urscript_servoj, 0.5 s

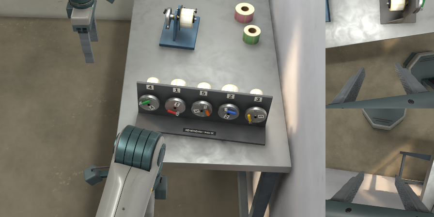R joints 92 7 -65 82 88 -115 75, 614 25 1098, 0 1 -100, 0 100 1, 83. L joints 16 107 -19 108 105 -80 12, 417 611 1010, 4 -2 -100, 0 -100 2, 80. Torso joints 672. Camera 671 -434 2028, -3 63 -78, 100 5 0
servoj([1.6048, 0.1296, -1.1312, 1.4396, 1.5413, -2.0059, 1.3065]) # right
rq_move(89) # right
servoj([0.2750, 1.8716, -0.3348, 1.8892, 1.8394, -1.3936, 0.2084]) # left
rq_move(96) # left
set_torso([0.672])

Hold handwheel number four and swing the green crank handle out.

servoj([1.5695, 0.1915, -1.1741, 1.6180, 1.5419, -1.7145, 1.3333]) # right
rq_move(219) # right
servoj([0.7008, 1.9861, -0.7746, 1.9649, 1.9934, -0.9830, 0.0056]) # left
rq_move(166) # left
set_torso([0.673])
